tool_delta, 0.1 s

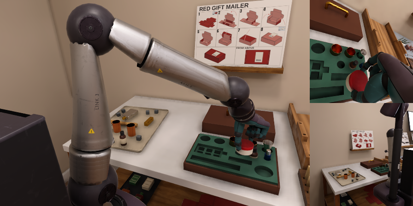R 265 388 546, -1 100 0, 83 1 56, 31, tips 15 15 124, 15 76 125, 6 45 62, -10 43 56, -22 41 51. Base. Camera 521, -3 39 92, 100 7 0

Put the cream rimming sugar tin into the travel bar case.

R451528521499500500485t500513499i501487498m500499501r500499500l501499501 B500500500
